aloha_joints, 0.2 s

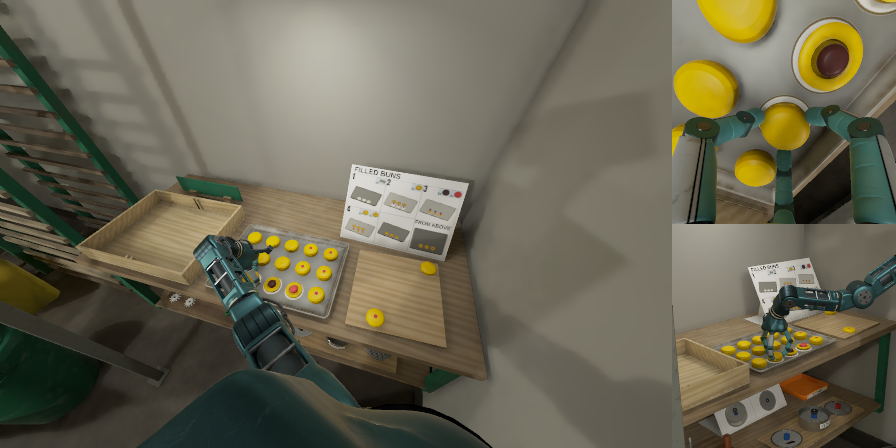R joints -89 48 51 -33 -77 -122, 152 580 829, 0 0 -100, -85 -53 0, 51, tips 0 -33 152, 30 17 152, -30 17 152. Torso joints 620. Base. Head 47 45. Camera 85 60 1518, 48 52 -71, 74 -68 0
[-1.548, 0.843, 0.883, -0.581, -1.336, -2.132, 0.35, 0.000, -0.033, 0.152, 0.030, 0.017, 0.152, -0.030, 0.017, 0.152, 0.620, 0.000, 0.000, 0.000, 0.828, 0.787]

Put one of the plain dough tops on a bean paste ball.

[-1.548, 0.842, 0.886, -0.581, -1.337, -2.133, 0.24, 0.000, -0.032, 0.152, 0.028, 0.017, 0.152, -0.028, 0.016, 0.152, 0.620, 0.000, 0.000, 0.000, 0.828, 0.787]
